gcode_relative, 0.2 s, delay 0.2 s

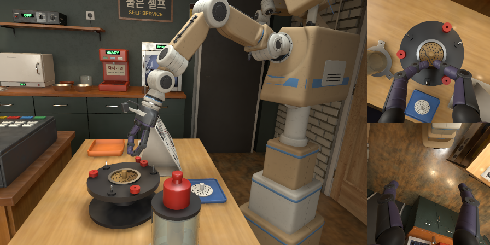R 385 -138 474, 0 0 -100, 0 100 0, 126, tips 0 -74 146, 0 74 147. L 62 827 184, 2 40 -91, 100 -5 0, 8, tips 0 18 143, 0 -6 141. Base. Camera -576 1113 480, 77 -58 -27, -59 -81 4

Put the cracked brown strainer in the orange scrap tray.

T1 G91 G1 X-0.1 Y-0.4 Z0.0
T2 G91 G1 X0.2 Y0.0 Z-0.4 A0.0 B0.0 C0.0 S28.3
